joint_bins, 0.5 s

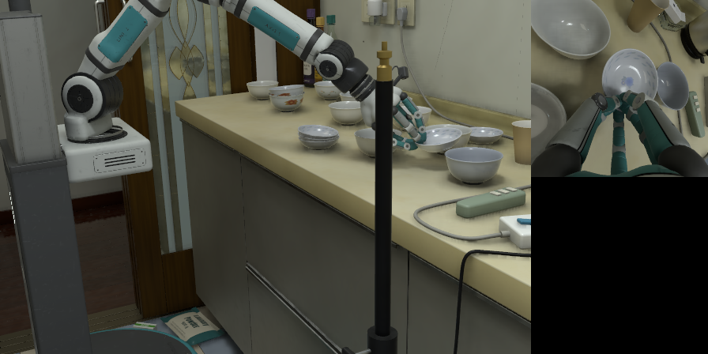R joints 40 35 89 25 13 78, 666 -474 327, 60 -38 -71, -69 -68 -22, 1, tips 0 -5 145, 9 -1 148, 2 6 147, -10 11 145, -13 -3 145. Torso joints 564. Base. Camera -219 -1626 695, 39 87 -30, 91 -42 -5

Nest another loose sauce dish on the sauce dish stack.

112 72 183 51 132 204 40 128 128 128 128 128 128 128 128 128 128 128 128 128 128 128 128 128 128 128
